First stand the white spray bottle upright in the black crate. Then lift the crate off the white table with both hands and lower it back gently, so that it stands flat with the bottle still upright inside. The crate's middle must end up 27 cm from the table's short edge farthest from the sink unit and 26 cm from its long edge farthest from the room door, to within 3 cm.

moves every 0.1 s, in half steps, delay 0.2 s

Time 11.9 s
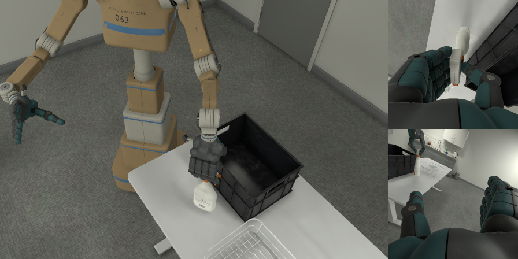C549 R342782493571507430436463432156t500404681i543593684m514593684r486593684l457593684e327762617 L522791445502597475548521585018t500532680i543487684m514487684r486487684l457487684e524737546

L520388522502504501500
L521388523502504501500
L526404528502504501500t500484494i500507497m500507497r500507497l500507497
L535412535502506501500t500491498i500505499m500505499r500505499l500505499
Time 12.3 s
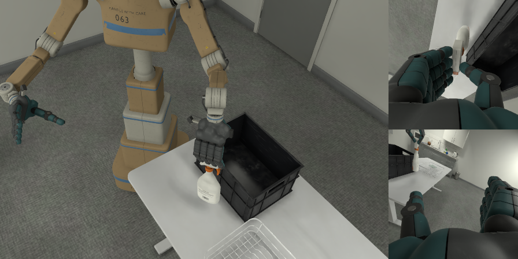C549 R342781494571507430436463432156t500404681i543593684m514593684r486593684l457593684e327762617 L526768449502597474551521583000t500518676i543494681m514494681r486494681l457494681e532730546

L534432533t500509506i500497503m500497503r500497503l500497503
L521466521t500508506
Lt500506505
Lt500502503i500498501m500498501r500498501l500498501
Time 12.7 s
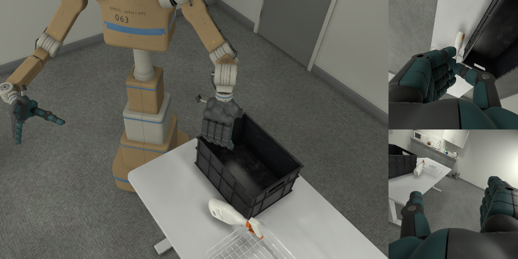C549 R342781493571507430436463432156t500404681i543593684m514593684r486593684l457593684e327762616 L532752455501597474554521581000t500515676i543495682m514495682r486495682l457495682e540724547

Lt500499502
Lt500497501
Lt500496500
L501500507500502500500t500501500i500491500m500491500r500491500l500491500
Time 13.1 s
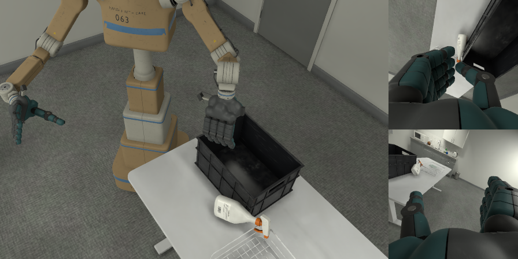C549 R342782493571507430436463432156t500404681i543593684m514593684r486593684l457593684e327762616 L532752455501597475554521582000t500519680i543493683m514493683r486493683l457493683e540724547

L504516509498504499500t500507500i500486500m500486500r500486500l500486500
L511534513499508497500t500513500i500482500m500482500r500482500l500482500
L517556519497514496500t500517500i500482500m500482500r500482500l500482500
L522572521496518495500t500519500i500483500m500483500r500483500l500483500
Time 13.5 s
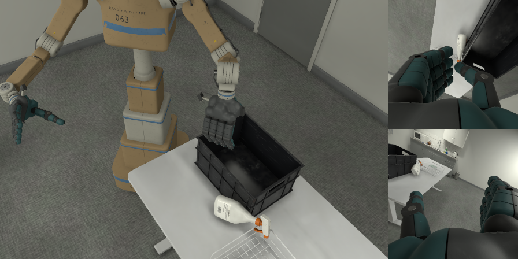C549 R342782493571507430436463432156t500404681i543593684m514593684r486593684l457593684e327762616 L533755456501597474556521580010t500520680i543483683m514483683r486483683l457483683e541727549

L525586525496520495500i500488500m500488500r500488500l500488500
L528592527496522495500i500493500m500493500r500493500l500493500
L528596527496522495500
L527590526496522495500
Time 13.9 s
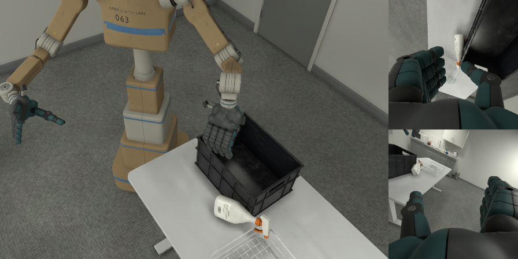C549 R342781493571507430436463432156t500404681i543593684m514593684r486593684l457593684e327762616 L538772460500596472567520571046t500537681i543465683m514465683r486465683l457465683e547737559

L523580524497520494500
L520568522496516495500
L515556518496514495500
L512546516497510496500
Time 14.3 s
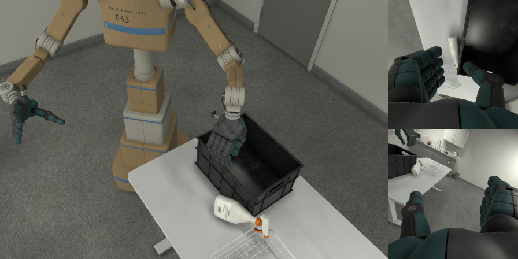C549 R343781493571507430436463432156t500404681i543593684m514593684r486593684l457593684e327762616 L544792465499595470579519559051t500540681i543463683m514463683r486463683l457463683e550744569

L509532512498508499500
L506520510498506499500
L503506506
hold
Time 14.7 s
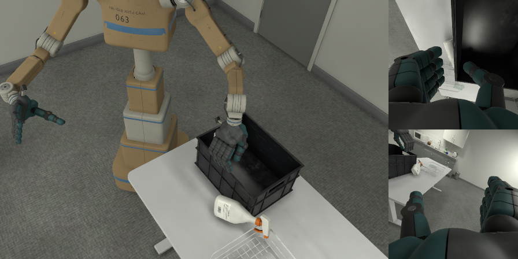C549 R342781493571507430436463432156t500404681i543593684m514593684r486593684l457593684e327762616 L547803467498595468583519552051t500540681i543463683m514463683r486463683l457463683e550747572

hold
L498496504
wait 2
L497496501
L498498499
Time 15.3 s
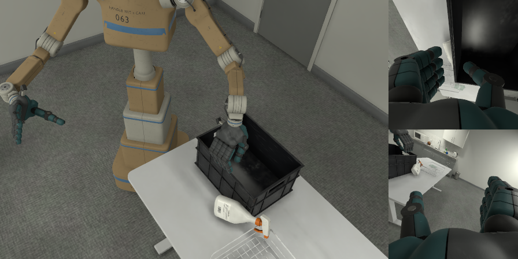C549 R342781493571507430436463432156t500404681i543593684m514593684r486593684l457593684e327762616 L547803467499595468584519551051t500540681i543463683m514463683r486463683l457463683e550747573

hold
hold
hold
L499506502t500495500i500504500m500504500r500504500l500504500
L497518501i500505500m500505500r500505500l500505500
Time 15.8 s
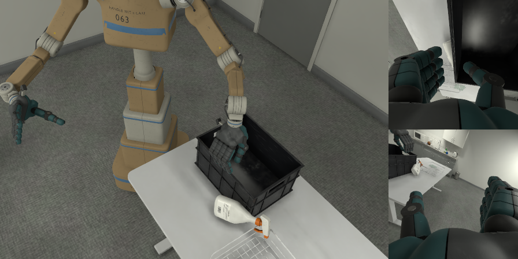C549 R342782493571507430436463432156t500404681i543593684m514593684r486593684l457593684e327762616 L547804467498595468584519551051t500540681i543463683m514463683r486463683l457463683e550747572

L497532501t500495500i500505500m500505500r500505500l500505500
L498540499t500495500i500505500m500505500r500505500l500505500
L498544499t500494500i500505500m500505500r500505500l500505500
L496544498i500505500m500505500r500505500l500505500
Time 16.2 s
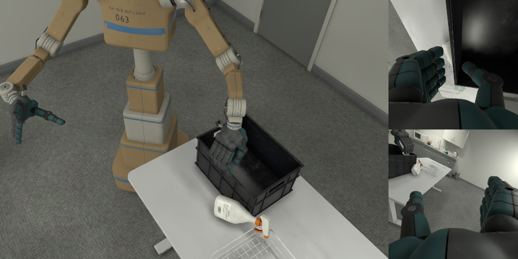C549 R342782493571507430436463432156t500404681i543593684m514593684r486593684l457593684e327762616 L547810466498595468584519552043t500536681i543468683m514468683r486468683l457468683e547750571

L497540501t500495500i500505500m500505500r500505500l500505500
L497534501t500495500i500505500m500505500r500505500l500505500
L499528502t500495500i500505500m500505500r500505500l500505500
L499522502t500495500i500505500m500505500r500505500l500505500
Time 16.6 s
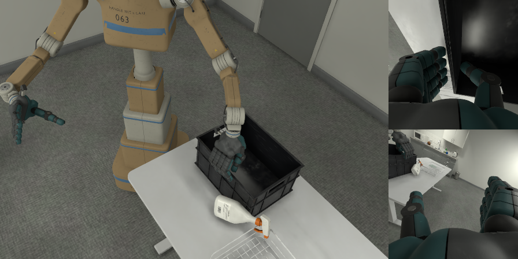C549 R342782493571507430436463432156t500404681i543593684m514593684r486593684l457593684e327762616 L546820465498595468584519551031t500531680i543474683m514474683r486474683l457474683e543752570

L499516502t500495500i500505500m500505500r500505500l500505500
L499510502t500495500i500505500m500505500r500505500l500505500
Lt500495500i500505500m500505500r500505500l500505500
Lt500495500i500505500m500505500r500505500l500505500
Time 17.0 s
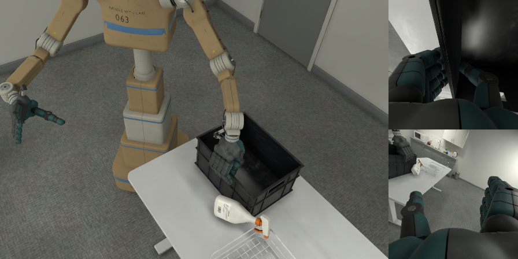C549 R342782493571507430436463432156t500404681i543593684m514593684r486593684l457593684e327762616 L546826465498595468584519551020t500526680i543480683m514480683r486480683l457480683e541753569

Lt500495500i500505500m500505500r500505500l500505500
Lt500495500i500505500m500505500r500505500l500505500
Lt500495500i500499500m500505500r500505500l500505500
Lt500495500m500505500r500505500l500505500
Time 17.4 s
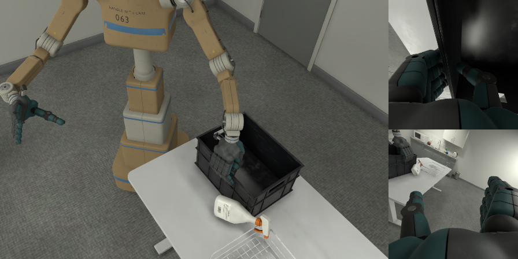C549 R342782493571507430436463432156t500404681i543593684m514593684r486593684l457593684e327762616 L546826465498595468584519551010t500521680i543485683m514485683r486485683l457485683e541753570

R501496503 Lt500499500m500505500r500505500l500505500
Li500497500m500505500r500505500l500505500
L501498503t500491496i500504498m500504498r500504498l500504498
Lt500482492i500507497m500507497r500507497l500507497
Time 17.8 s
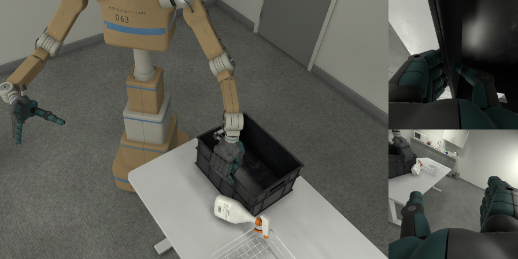C549 R342781493571507430436463432156t500404681i543593684m514593684r486593684l457593684e327762616 L546826465498595468584519552005t500519681i543487684m514487684r486487684l457487684e541753570

Lt500476488i500510495m500510495r500510495l500510495
Li500509496
Lt500478490
L497494501499502497500
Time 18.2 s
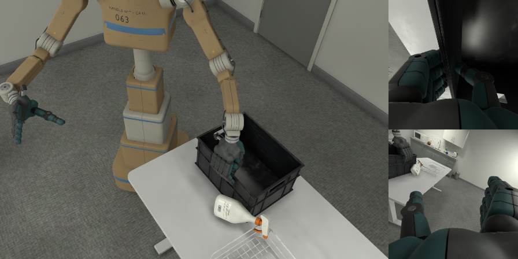C549 R343781493571507430436463432156t500404681i543593684m514593684r486593684l457593684e327762616 L547826465498595468583519552001t500516679i543489683m514490683r486490683l457490683e541753569

hold
L497492501
L500492504
L505494507
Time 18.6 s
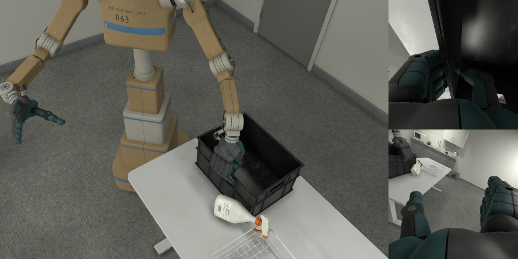C549 R342781493571507430436463432156t500404681i543593684m514593684r486593684l457593684e327762616 L547826465499595469583519553000t500515679i543490683m514490683r486490683l457490683e540753569

L509492512
L513492518
L516492525
L518492526t500481491m500509496r500509496l500509496
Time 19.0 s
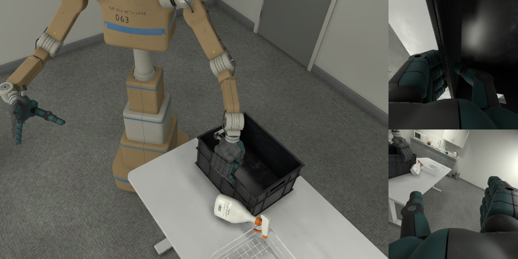C549 R342782493571507430436463432156t500404681i543593684m514593684r486593684l457593684e327762616 L548826466499595469583519552000t500514679i543490683m514490683r486490683l457490683e542753572

L521494528
L522494530
L526494535
L527494538
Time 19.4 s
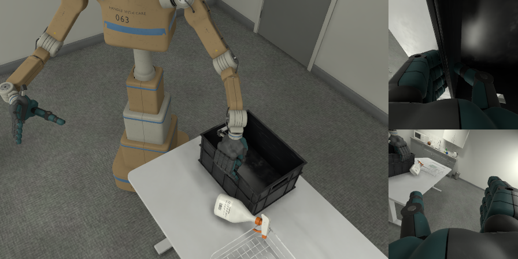C549 R343781493571507430436463432156t500404681i543593684m514593684r486593684l457593684e327762616 L552826471499595468583519552000t500514679i543490683m514490683r486490683l457490683e547754577

L532492541
L531494540
L532494538
L526494535
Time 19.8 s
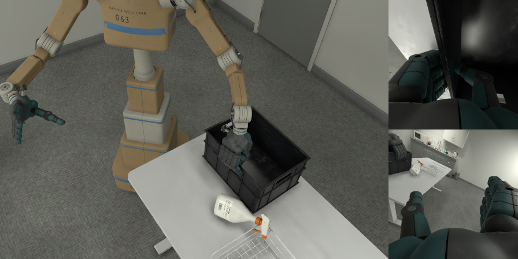C549 R343781493571507430436463432156t500404681i543593684m514593684r486593684l457593684e327762616 L558826479499595468583518552000t500514679i543490683m514490683r486490683l457490683e554753584

L524494531
L518492526
L513492521
L509494516
